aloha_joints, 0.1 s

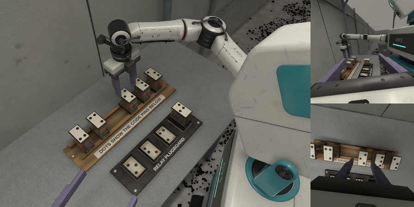R joints 98 45 -90 81 -85 97 57, 532 -292 158, 0 0 -100, -36 -93 0, 68. L joints 30 39 -3 110 128 -82 137, 384 114 322, -9 -99 -7, -99 9 5, 128. Torso joints 371. Base. Camera 236 230 878, 18 -55 -81, -94 -35 2
[0.525, 0.687, -0.055, 1.927, 2.232, -1.423, 2.387, 1.00, 1.712, 0.793, -1.564, 1.407, -1.489, 1.695, 0.991, 0.53, 0.371, 0.000, 0.000, 0.000]

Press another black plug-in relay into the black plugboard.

[0.525, 0.687, -0.055, 1.927, 2.232, -1.423, 2.387, 1.00, 1.653, 0.806, -1.579, 1.425, -1.522, 1.631, 0.992, 0.53, 0.371, 0.000, 0.000, 0.000]
